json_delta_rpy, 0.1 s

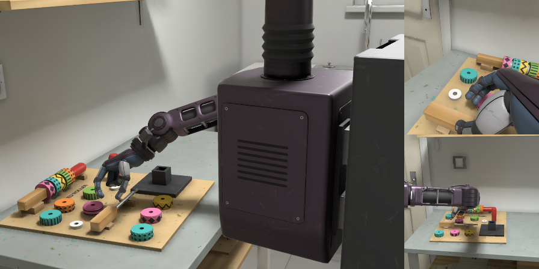R 558 -200 75, -13 56 -82, 97 23 0, 32, tips 13 18 104, 20 63 105, 5 63 105, -8 34 55, -18 33 50. Base. Camera -188 607 541, 50 -82 -29, -86 -51 -2

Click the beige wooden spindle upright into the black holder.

{"arm": {"position": {"x": -0.3, "y": 2.1, "z": -4.9}, "grip": 0.51}}
